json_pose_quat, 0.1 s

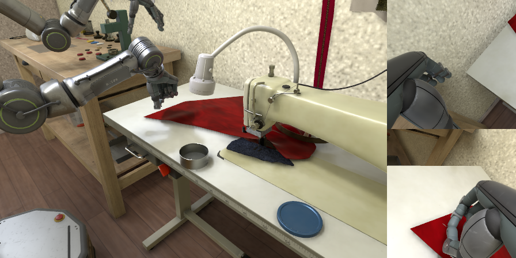R 671 -55 34, 1 2 -100, 57 82 2, 0, tips 21 48 127, 23 61 129, 8 53 76, -12 50 69, -26 49 62. L 729 267 254, 0 0 -100, -100 0 0, 114, tips 18 13 147, 25 -124 148, 5 -124 149, -15 -125 145, -33 -123 122. Camera 464 -863 414, 33 80 -50, 92 -40 -4
{"right": {"position": [0.671, -0.055, 0.034], "rotation": [0.000, 0.297, 0.955, 0.011], "gripper": 0.000, "thumb": [0.021, 0.048, 0.127], "index": [0.023, 0.061, 0.129], "middle": [0.008, 0.053, 0.076], "ring": [-0.012, 0.050, 0.069], "little": [-0.026, 0.049, 0.062]}, "left": {"position": [0.729, 0.267, 0.254], "rotation": [0.001, 0.707, -0.707, -0.001], "gripper": 0.114, "thumb": [0.018, 0.013, 0.147], "index": [0.025, -0.124, 0.148], "middle": [0.005, -0.124, 0.149], "ring": [-0.015, -0.125, 0.145], "little": [-0.033, -0.123, 0.122]}}

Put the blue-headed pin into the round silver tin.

{"right": {"position": [0.640, -0.115, 0.037], "rotation": [-0.012, 0.351, 0.936, -0.002], "gripper": 0.001, "thumb": [0.021, 0.050, 0.126], "index": [0.024, 0.058, 0.128], "ring": [-0.012, 0.050, 0.068], "little": [-0.025, 0.049, 0.063]}, "left": {"rotation": [0.000, 0.707, -0.707, -0.001]}}
